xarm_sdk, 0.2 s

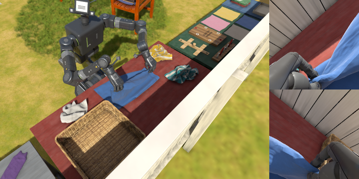R 632 -265 973, 0 0 -100, 99 -12 0, 1, tips 15 33 124, 21 49 125, 8 50 126, -13 48 122, -28 49 109. L 656 89 867, 0 0 -100, -99 12 0, 1, tips 16 -34 125, 22 -50 126, 8 -50 126, -13 -48 122, -28 -49 109. Base. Camera 1168 -827 1951, -36 50 -79, 80 60 2
right.set_servo_cartesian([631.9, -265.5, 973.2, 179.9, 0.1, 83.2])
right.set_gripper_position(10)
right.move_thumb(14.7, 33.1, 124.3)
right.move_index(21.3, 48.6, 125.1)
right.move_middle(8.4, 50.0, 125.6)
right.move_ring(-12.8, 48.2, 122.1)
right.move_little(-28.0, 48.6, 109.4)
left.set_servo_cartesian([655.7, 89.3, 867.3, 179.8, 0.1, -96.8])
left.set_gripper_position(10)
left.move_thumb(16.1, -34.1, 124.8)
left.move_index(21.6, -49.9, 125.6)
left.move_middle(8.1, -50.5, 126.1)
left.move_ring(-12.5, -47.9, 121.6)
left.move_little(-27.6, -49.1, 109.3)
base.move(0.0, 0.0, 0.0)

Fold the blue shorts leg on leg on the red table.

right.set_servo_cartesian([616.1, -263.8, 968.1, 179.9, 0.1, 83.2])
right.set_gripper_position(0)
right.move_thumb(20.1, 70.3, 105.9)
right.move_index(18.3, 28.3, 114.9)
right.move_middle(5.3, 38.9, 119.5)
right.move_ring(-12.4, 47.4, 121.6)
right.move_little(-27.9, 49.4, 109.4)
left.set_servo_cartesian([652.9, 89.6, 865.0, 179.8, 0.1, -96.8])
left.set_gripper_position(0)
left.move_thumb(20.3, -73.0, 105.2)
left.move_index(18.6, -29.8, 115.3)
left.move_middle(5.2, -38.7, 119.6)
left.move_ring(-12.4, -47.6, 121.2)
left.move_little(-27.5, -49.4, 109.2)
base.move(0.1, 0.0, 0.0)
